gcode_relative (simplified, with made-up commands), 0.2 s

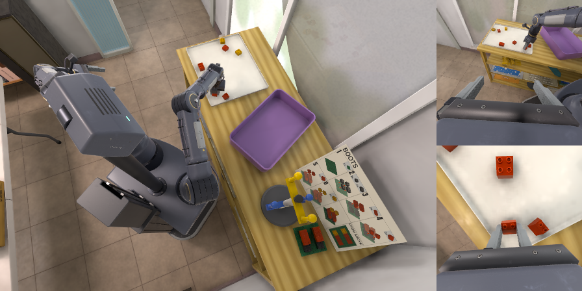R 593 93 34, 12 7 -99, 48 -88 -1, 30. L 218 425 316, 71 -34 -62, -43 -90 0, 110. Base. Camera -43 -319 1156, 31 18 -94, 55 -83 2

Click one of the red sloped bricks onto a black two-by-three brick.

T1 G91 G1 X-1.4 Y-1.6 Z24.9 A0.0 B0.0 C0.3 S0.0
